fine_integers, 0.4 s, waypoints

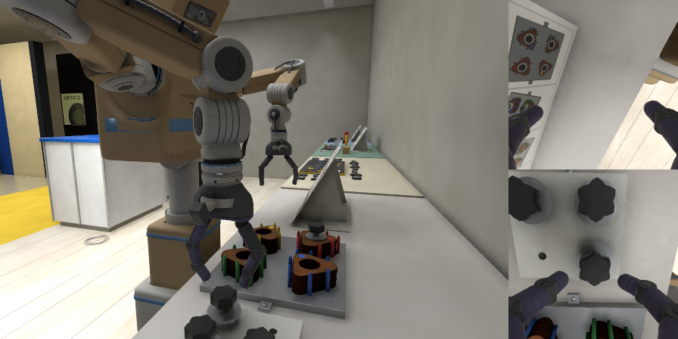R 321 -429 116, 0 0 -100, -100 4 0, 49, tips 0 -33 146, 0 33 147. L 277 184 136, 0 0 -100, -92 -40 0, 102, tips 0 60 146, 0 -59 147. Base. Camera 484 -810 352, -28 94 -17, 96 29 0
32135,-42918,11644,21777,-22627,41,4907,0,-3311,14588,0,3256,14650,27687,18375,13600,26252,-17224,11,10203,0,5951,14612,0,-5912,14671,0,0,0

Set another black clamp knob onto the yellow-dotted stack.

31933,-42976,8768,22112,-22305,80,3650,0,-2411,14588,0,2357,14650,27679,18373,13598,26243,-17219,18,10206,0,5996,14615,0,-5995,14656,3,1,0
